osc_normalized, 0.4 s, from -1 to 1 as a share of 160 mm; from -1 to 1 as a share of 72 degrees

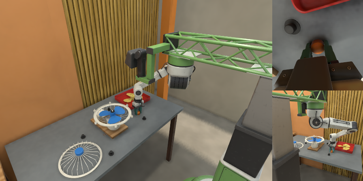R 719 -60 15, 0 0 -100, -11 -99 0, 36. Base. Camera -92 765 873, 62 -62 -48, -71 -71 -1

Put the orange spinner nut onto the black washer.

[-0.001, 0.053, 0.514, 0.000, -0.003, 0.131, 0.45, 0.000, 0.000, 0.000]
